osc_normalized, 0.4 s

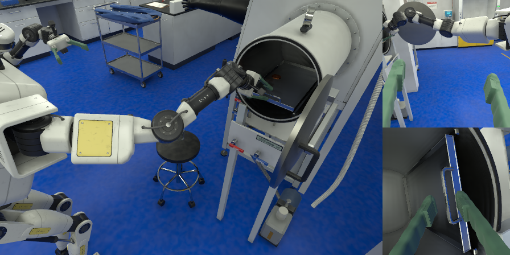R 885 -673 1222, 77 -35 -53, -57 0 -82, 31. L 447 132 1309, -10 -99 -7, -97 11 -20, 124. Camera -61 -966 1788, 61 46 -65, 62 -78 3

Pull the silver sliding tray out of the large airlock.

[0.135, -0.056, -0.096, -0.010, 0.001, -0.012, 0.55, 0.002, -0.002, 0.001, 0.000, 0.000, 0.000, -1.00]
